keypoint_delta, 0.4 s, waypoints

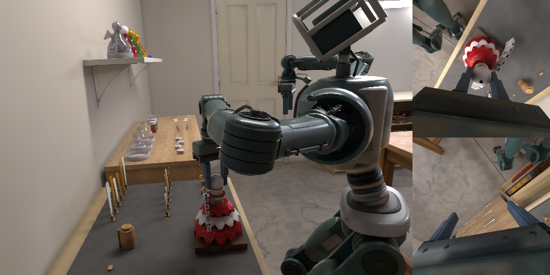R 362 238 1297, 0 100 0, -43 0 -90, 110. L 10 325 724, 0 100 1, -89 0 -46, 39. Base. Camera 1306, -1 26 96, 100 5 0

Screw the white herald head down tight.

R500500500 L499500499492500486509500515 B500500500
